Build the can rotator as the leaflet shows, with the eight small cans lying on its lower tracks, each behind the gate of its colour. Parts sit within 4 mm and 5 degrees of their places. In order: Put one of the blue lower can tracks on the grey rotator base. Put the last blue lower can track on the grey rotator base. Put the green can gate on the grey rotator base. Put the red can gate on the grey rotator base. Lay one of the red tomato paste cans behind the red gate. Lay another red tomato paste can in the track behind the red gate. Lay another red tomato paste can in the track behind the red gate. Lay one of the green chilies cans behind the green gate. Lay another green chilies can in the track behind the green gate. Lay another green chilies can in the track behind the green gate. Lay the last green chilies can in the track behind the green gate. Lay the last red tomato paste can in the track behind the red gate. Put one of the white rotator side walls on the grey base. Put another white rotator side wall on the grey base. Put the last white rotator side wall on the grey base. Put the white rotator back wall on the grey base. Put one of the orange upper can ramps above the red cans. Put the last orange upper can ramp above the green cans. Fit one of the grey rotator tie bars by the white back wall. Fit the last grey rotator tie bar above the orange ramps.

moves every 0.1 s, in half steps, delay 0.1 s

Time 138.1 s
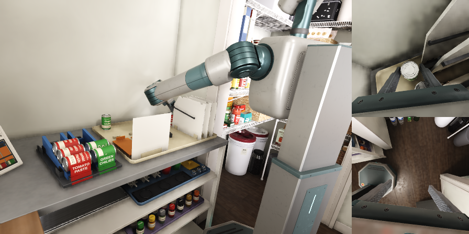C517 R710584555500600500592500538128e768468516 L514602596555579528546500411053e481546492

L498498498500500500490
L498498498500500500490
L498498498500500500490
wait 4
L500484498
L500468498
L500442498
L499424496
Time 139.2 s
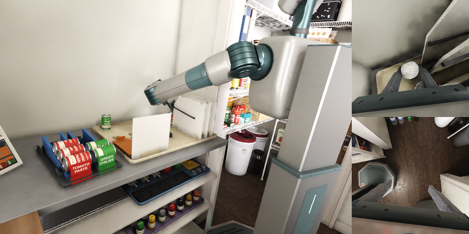C517 R710584555500600499592500538128e768468516 L514600596554579528546500411053e480544492

L499400496
L495384493
L493370491
L491362489
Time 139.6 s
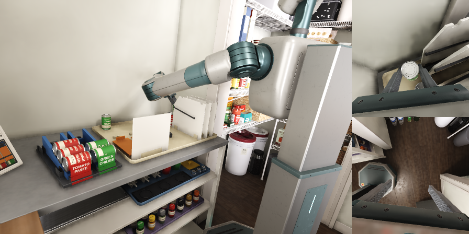C517 R710584555500600500592500538128e768468516 L514586596554579528546500411053e477539492

L486358484
L479358477
L472360468e477442495
L463366461
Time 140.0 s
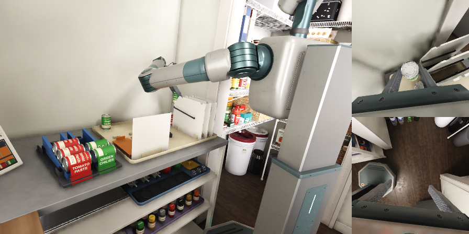C517 R710584555500600500592500538128e768468516 L512563594554579528546500411053e472528491

L449380446
L436400435
L422430420
L412460411
